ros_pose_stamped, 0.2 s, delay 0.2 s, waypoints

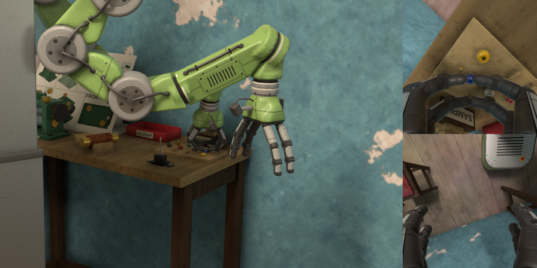R 347 -371 981, 0 0 -100, 0 100 0, 126, tips 18 -74 147, 18 74 147, -18 74 147, -18 -74 147. L 612 178 837, 13 26 -96, -89 46 0, 9, tips 18 12 131, 18 -12 131, -18 -7 130, -18 7 130. Base. Camera -628 -1428 1395, 59 77 -24, 80 -60 3
right_pose: {position: {x: 0.3470, y: -0.3705, z: 0.9808}, orientation: {x: 0.000, y: -1.000, z: 0.000, w: 0.000}}
right_gripper: {position: 0.1261}
right_thumb: {thumb_x: 0.0184, thumb_y: -0.0738, thumb_z: 0.1467}
right_index: {index_x: 0.0184, index_y: 0.0737, index_z: 0.1467}
right_middle: {middle_x: -0.0184, middle_y: 0.0737, middle_z: 0.1467}
right_ring: {ring_x: -0.0184, ring_y: -0.0737, ring_z: 0.1467}
left_pose: {position: {x: 0.6124, y: 0.1775, z: 0.8374}, orientation: {x: -0.514, y: 0.845, z: 0.079, w: 0.126}}
left_gripper: {position: 0.0088}
left_thumb: {thumb_x: 0.0184, thumb_y: 0.0123, thumb_z: 0.1307}
left_index: {index_x: 0.0184, index_y: -0.0125, index_z: 0.1307}
left_middle: {middle_x: -0.0184, middle_y: -0.0065, middle_z: 0.1296}
left_ring: {ring_x: -0.0184, ring_y: 0.0069, ring_z: 0.1298}
base: {forward: 0.0000, left: 0.0000, turn_left: 0.000}

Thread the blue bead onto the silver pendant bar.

right_pose: {position: {x: 0.3469, y: -0.3707, z: 0.9807}, orientation: {x: 0.000, y: -1.000, z: 0.000, w: 0.000}}
left_pose: {position: {x: 0.6058, y: 0.1769, z: 0.8677}, orientation: {x: -0.520, y: 0.840, z: 0.082, w: 0.130}}
left_gripper: {position: 0.0000}
left_thumb: {thumb_x: 0.0184, thumb_y: 0.0105, thumb_z: 0.1295}
left_index: {index_x: 0.0184, index_y: -0.0082, index_z: 0.1288}
left_middle: {middle_x: -0.0184, middle_y: -0.0051, middle_z: 0.1286}
left_ring: {ring_x: -0.0184, ring_y: 0.0051, ring_z: 0.1288}
base: {forward: -0.0001, left: 0.0001, turn_left: 0.000}
